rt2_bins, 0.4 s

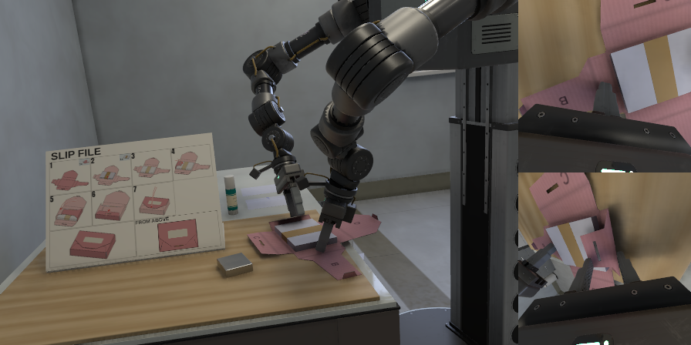R 396 -116 42, -1 51 -86, 2 -86 -51, 44. L 409 76 25, 31 -17 -94, -49 -87 0, 0. Base. Camera 755 966 432, -23 -94 -23, -96 26 -10

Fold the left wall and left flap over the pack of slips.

0 128 135 131 110 127 127 216 128 128 128 128 128 128 254 128 128 128
